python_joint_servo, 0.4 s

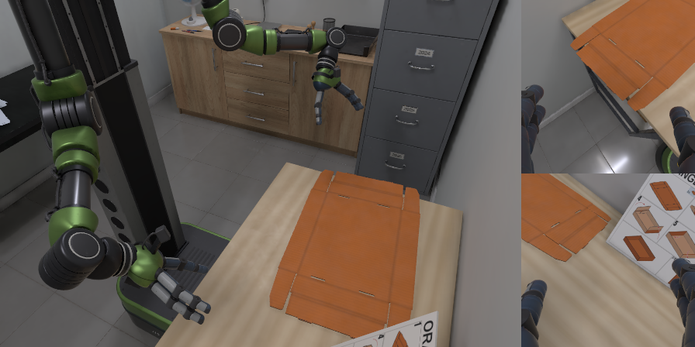R joints 45 2 83 43 -103 -19, 495 -389 991, 80 28 -54, 54 -73 43, 126, tips 0 -75 146, 12 74 147, -12 74 147. L joints 35 13 72 44 -112 4, 540 341 992, 56 -36 -74, -65 -75 -12, 126, tips 0 75 145, 12 -74 147, -12 -74 147. Torso joints 845. Base. Camera 789 -666 1595, -37 67 -64, 89 45 -4
right.servo_j([0.789, 0.031, 1.450, 0.750, -1.799, -0.340])
right.gripper.move(0.126)
right.move_thumb(0.000, -0.075, 0.146)
right.move_index(0.012, 0.074, 0.147)
right.move_middle(-0.012, 0.074, 0.147)
left.servo_j([0.606, 0.230, 1.257, 0.759, -1.950, 0.064])
left.gripper.move(0.126)
left.move_thumb(0.000, 0.075, 0.145)
left.move_index(0.012, -0.074, 0.147)
left.move_middle(-0.012, -0.074, 0.147)
torso.move(0.845)
base.move(0.000, 0.000, 0.000)

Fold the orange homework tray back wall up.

right.servo_j([0.796, 0.040, 1.434, 0.750, -1.801, -0.349])
left.servo_j([0.597, 0.223, 1.273, 0.761, -1.949, 0.075])
base.move(0.000, 0.003, 0.000)
